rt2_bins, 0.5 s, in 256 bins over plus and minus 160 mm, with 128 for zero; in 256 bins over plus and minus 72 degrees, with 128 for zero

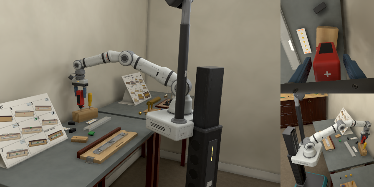R 683 388 189, 1 -3 -100, 91 42 0, 66. Base. Camera -1022 1172 587, 77 -60 -20, -61 -79 3

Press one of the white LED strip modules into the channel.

0 119 123 184 128 129 130 102 128 128 128
